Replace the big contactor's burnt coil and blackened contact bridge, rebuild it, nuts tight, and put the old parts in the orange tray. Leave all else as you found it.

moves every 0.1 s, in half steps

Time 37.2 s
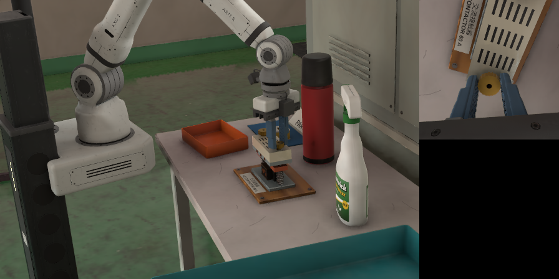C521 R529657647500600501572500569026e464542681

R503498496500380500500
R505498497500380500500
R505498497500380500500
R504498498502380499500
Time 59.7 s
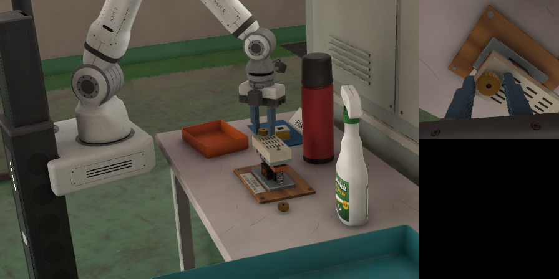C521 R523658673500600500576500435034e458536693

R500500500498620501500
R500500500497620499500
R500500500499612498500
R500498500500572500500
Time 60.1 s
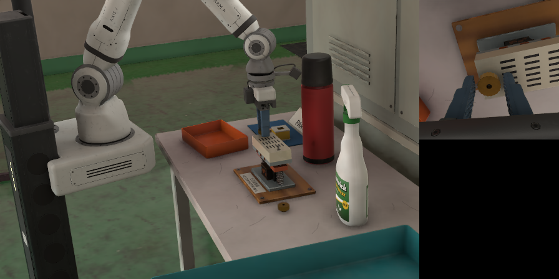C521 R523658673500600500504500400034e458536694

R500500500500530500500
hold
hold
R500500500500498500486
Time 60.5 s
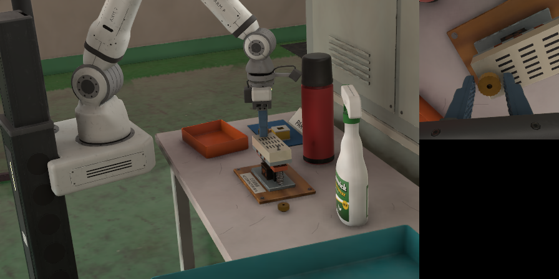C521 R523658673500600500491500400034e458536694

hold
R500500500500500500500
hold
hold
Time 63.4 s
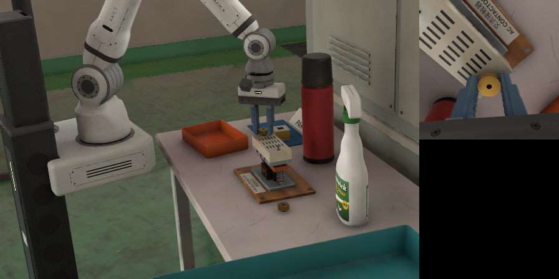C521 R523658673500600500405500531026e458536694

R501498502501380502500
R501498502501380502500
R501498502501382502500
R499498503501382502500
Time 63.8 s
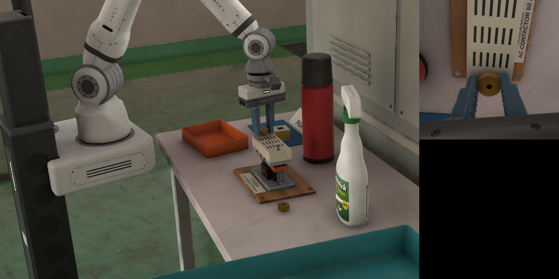C521 R523658673501600500413500450026e458536694

R499498503501388502500
R498498501501426502500
R498498501501470502500
hold
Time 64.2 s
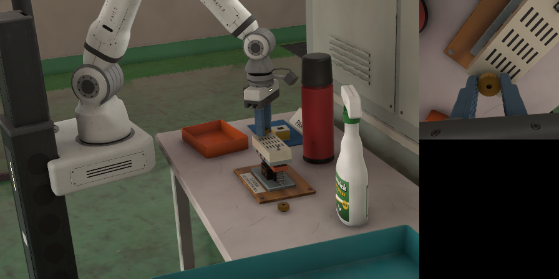C521 R523658673501600500451500413026e457536694

hold
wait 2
R498498501501546502510
R498498501499592503507
R498498501498618501500
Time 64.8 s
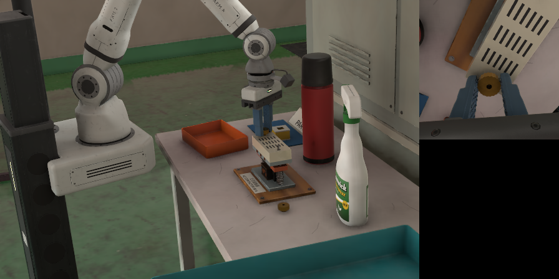C521 R523658673500600500427500431031e458536694

R500498500500620500500
R500500500500620500500
R500500500500620500500
R501500502498620501500
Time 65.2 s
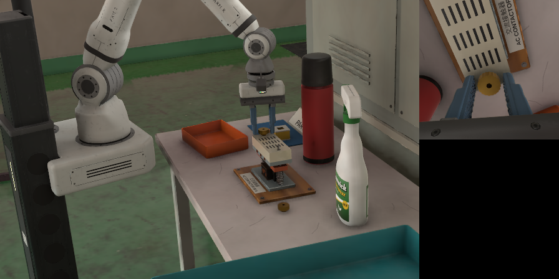C521 R523658673500600500400500508033e458536694

R500500500500620500500
R500500500500618500500
R499500498500618500500
R500498500498620501500
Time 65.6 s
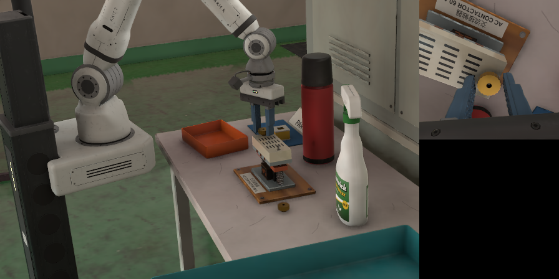C521 R523658673500600500439500579033e458536693

R500500500498620501500
R500500500500620500500
R500500500499620498500
R500498500499620498500
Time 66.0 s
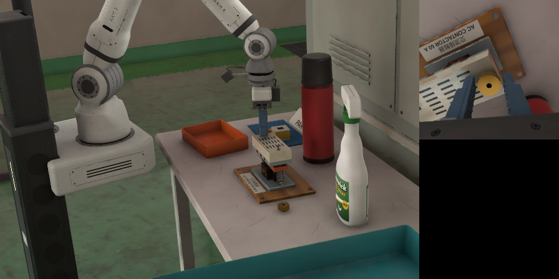C521 R523658673500600500518500598033e458536693

R500500500500620500500
R500500500500620500500
R500500500500620500500
R500498500498618501500
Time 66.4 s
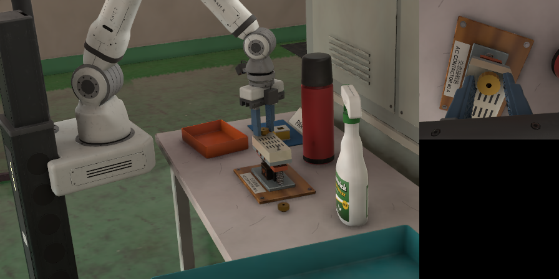C521 R523658673500600500585500552033e458536693

R500500500500618500500
R500500500500620500500
R500500500500620500500
R500498500498620501500
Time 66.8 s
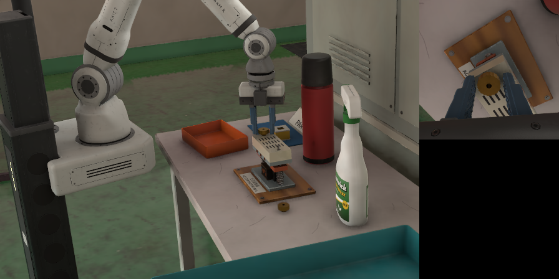C521 R523658673500600500596500472033e458536693

R500500500497620499500
R500500500497620499500
R500500500499620498500
R500500500500618500500
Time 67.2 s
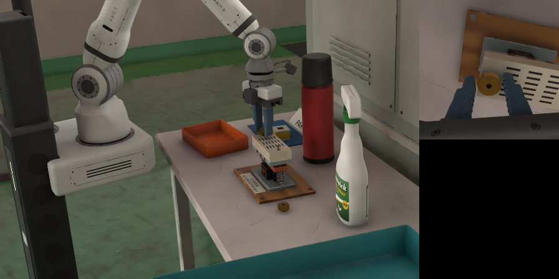C521 R523658673500600500543500410033e458536694

R500500500500612500500
R500500500500574500500
hold
hold
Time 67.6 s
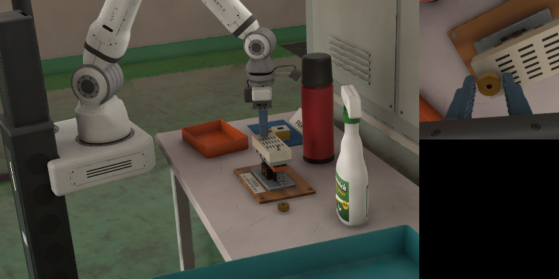C521 R523658673500600500491500400033e458536693

hold
R498498501500500500487
hold
hold
R500500500
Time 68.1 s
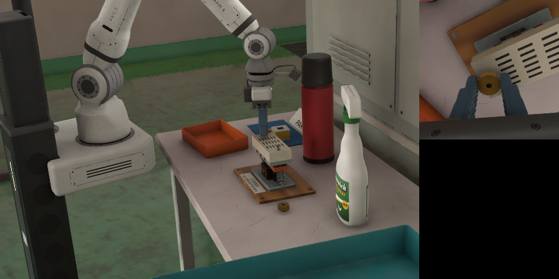C521 R523658673500600500491500400026e458536694

hold
R500500500500500500492
R500500500500474500500
R500500500500430500500
R500500500500396500500
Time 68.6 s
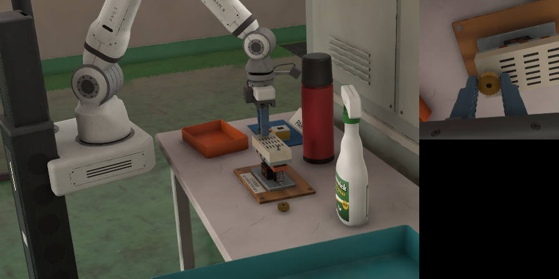C521 R523658673500600500521500402026e458536694

R500500500500382500500
R500500500500380500500
R500500500501380502500
R500500500501380502500
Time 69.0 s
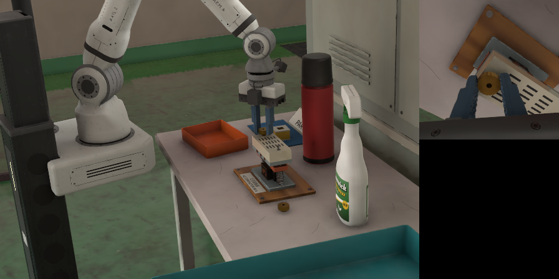C521 R523658673500600500587500450026e457536694

R500500500503380501500
R500500500503380501500
R500500500501382502500
R500500500501382502500
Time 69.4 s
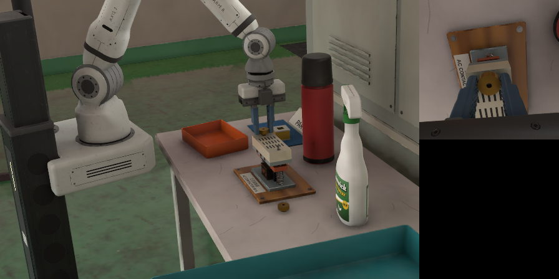C521 R523658673501600500595499531026e457536694

R500500500501380502500
R500500500501380502500
R500500500501380502500
R500500500501380502500
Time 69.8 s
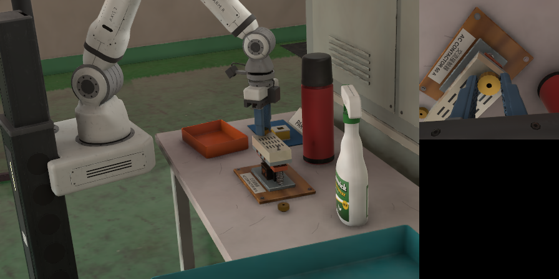C521 R523658673501600500541500591026e457536694

R500500500501380502500
R500500500501380502500
R500500500501380502500
R500500500500380500500
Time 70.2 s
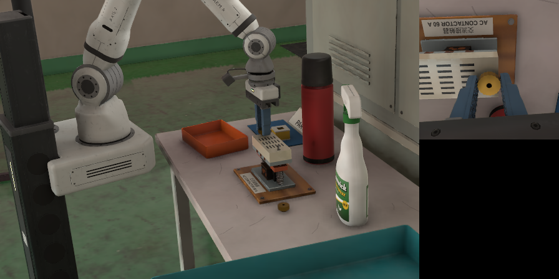C521 R523658673500600500459500591026e457536694

R500500500501380502500
R500500500501380502500
R500500500501380502500
R500498500501380502500
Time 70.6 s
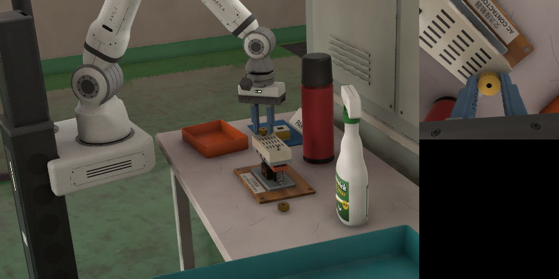C521 R523658673500600500405500531026e457536694

R500498500501380502500
R500498500501382502500
R500496500501382502500
R500496500501380502500
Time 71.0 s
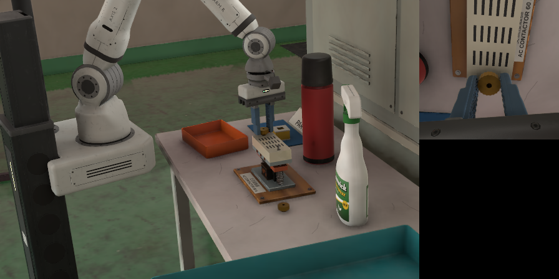C521 R523657673501600500413500450026e457535694

R500494500501380502500
R500494500501406502500
R500494500501450502500
hold
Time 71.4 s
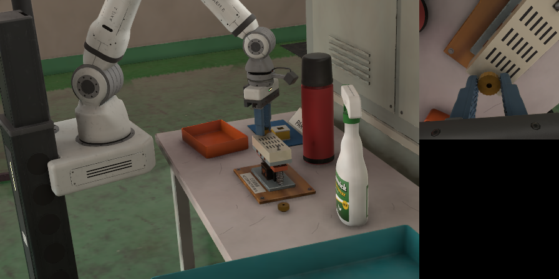C521 R523657673500600500451500413026e457535694

hold
hold
R500500500500500500500
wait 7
R500498500500546500510
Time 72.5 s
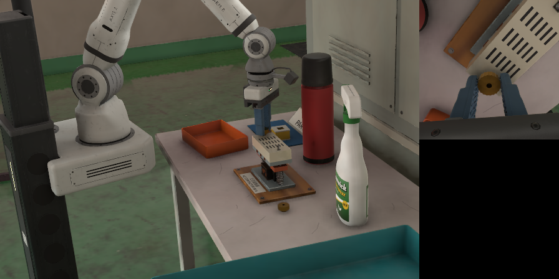C521 R523657673500600500451500413026e457536694

R500496500498592501507
R500496500498618501500
R500498500500620500500
R500500500499620498500
